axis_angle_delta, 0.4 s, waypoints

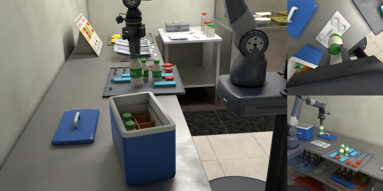R 526 -39 276, 0 0 -100, -51 -86 0, 30. Base. Camera 541 1224 629, -3 -92 -39, -100 5 -4

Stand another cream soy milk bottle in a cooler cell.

position: 0.8 14.8 4.1; rotation: 0.02 0.00 1.00 13.3; gripper: 2.7
base: 0.0 0.0 0.0
